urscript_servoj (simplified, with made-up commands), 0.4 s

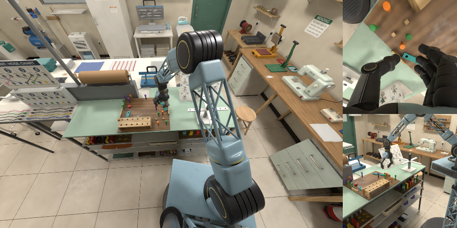R joints -29 46 6 95 -6 40 -21, 656 397 1062, 0 1 -100, 52 85 1, 40, tips 0 -11 175, 30 53 178, 0 52 178, -30 53 179. Torso joints 706. Base. Camera 12 216 1847, 58 10 -81, 16 -99 0
servoj([-0.5111, 0.7968, 0.1017, 1.6520, -0.1006, 0.6944, -0.3651])
rq_move(188)
set_thumb([0.000, -0.011, 0.175])
set_index([0.030, 0.053, 0.178])
set_middle([0.000, 0.052, 0.178])
set_ring([-0.030, 0.053, 0.179])
set_torso([0.706])
set_base([0.000, 0.000, 0.0000])

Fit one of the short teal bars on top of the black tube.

servoj([-0.6301, 0.9450, 0.1436, 1.4439, -0.1574, 0.7557, -0.4370])
set_thumb([0.000, -0.010, 0.175])
set_base([0.000, 0.000, 0.0001])
